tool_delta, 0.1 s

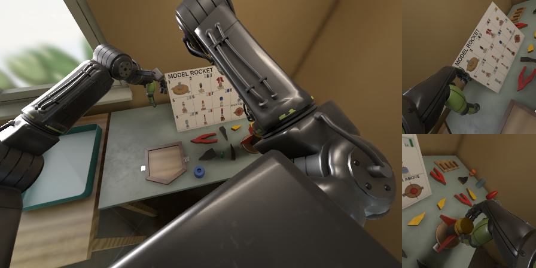R 270 541 383, 0 100 0, 88 0 48, 41, tips 18 17 125, 23 74 126, 5 71 125, -10 43 56, -22 41 51. L -163 399 436, 0 100 -1, -30 0 -95, 62, tips 15 -8 125, 24 -85 126, 7 -85 126, -10 -40 66, -22 -39 60. Base. Camera 674, 0 83 55, 100 0 0

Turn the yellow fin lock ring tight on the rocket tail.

R500500500500500500532t499482499i500517499m501522499r500500504l501498505 L500500500500500500501t500500500m500499500r500500500l501500499 B500500500
